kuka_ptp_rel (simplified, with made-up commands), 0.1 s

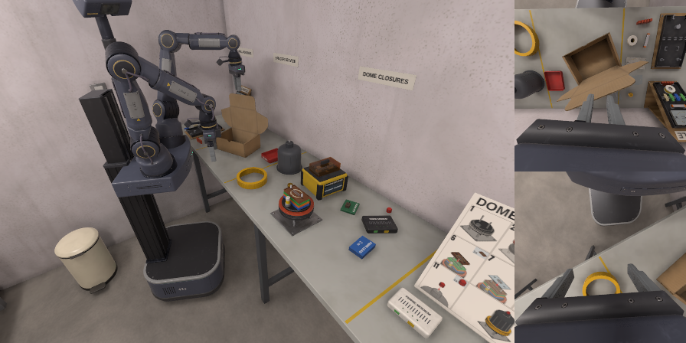R joints -11 10 5 126 -26 52 33, 326 -171 1026, 0 0 -100, -1 100 0, 100. L joints -34 19 -32 79 -10 85 24, 465 224 1197, 0 -1 -100, -33 94 -1, 23. Torso joints 573. Base. Camera 458 -1175 1548, 5 84 -54, 99 -10 -7

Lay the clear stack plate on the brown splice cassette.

L: PTP_REL {A1 3.63, A2 2.04, A3 -0.84, A4 -1.43, A5 1.58, A6 -1.46, A7 -0.85}
L: GRIP(21.9)
